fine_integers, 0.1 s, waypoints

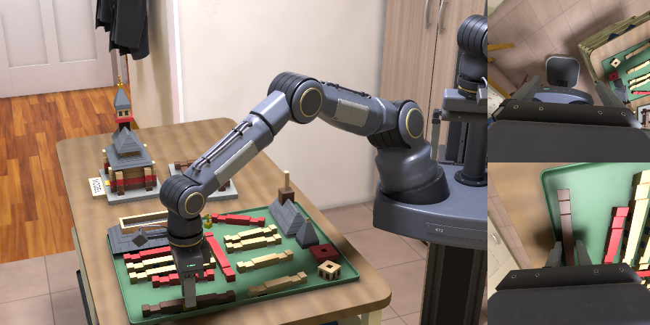R 534 -565 34, 0 0 -100, -87 -49 0, 28. L 373 -58 319, 0 0 -100, 0 -100 0, 110. Base. Camera 1584 -170 838, -88 -23 -42, -25 97 -1
53443,-56487,3364,-27070,15915,-35,2801,37309,-5773,31923,-31397,8,26,11000,0,0,0

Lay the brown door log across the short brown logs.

53502,-56507,2646,-27012,16023,5,2801,37332,-5765,31975,-31407,9,11,11000,-15,-20,3
